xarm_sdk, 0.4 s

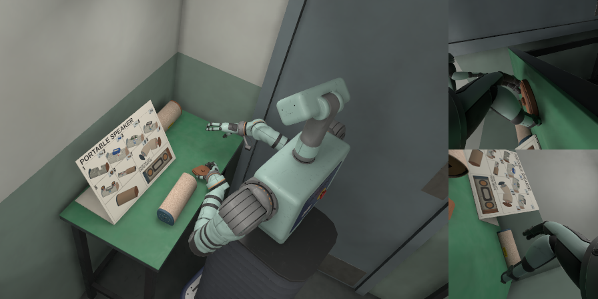R 454 -229 132, 63 2 -78, 59 64 49, 81, tips 13 -9 104, 18 87 105, 4 88 106. L 396 -103 12, 79 5 -61, -10 99 -5, 63, tips 12 -1 104, 18 -78 105, 4 -75 105. Base. Camera -180 784 1263, 34 -61 -72, -75 -63 18
right.set_servo_cartesian([453.9, -229.2, 132.3, 147.7, 22.9, 123.1])
right.set_gripper_position(850)
right.move_thumb(13.1, -9.2, 103.6)
right.move_index(18.1, 87.3, 104.9)
right.move_middle(3.8, 87.6, 105.5)
left.set_servo_cartesian([396.3, -102.7, 11.5, -175.0, 52.1, -170.4])
left.set_gripper_position(661)
left.move_thumb(12.3, -1.4, 104.2)
left.move_index(18.2, -78.2, 104.8)
left.move_middle(3.6, -75.2, 105.1)
base.move(0.0, 0.0, 0.0)

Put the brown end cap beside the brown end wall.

right.set_servo_cartesian([453.8, -229.3, 132.3, 147.7, 23.0, 123.1])
right.move_index(18.1, 88.1, 105.1)
right.move_middle(3.8, 87.4, 105.5)
left.set_servo_cartesian([396.0, -102.2, 39.1, -172.1, 50.1, -165.9])
left.set_gripper_position(507)
left.move_thumb(12.6, -6.9, 104.6)
left.move_index(18.0, -72.4, 105.2)
left.move_middle(3.7, -75.0, 105.1)
base.move(0.0, -0.1, 0.0)
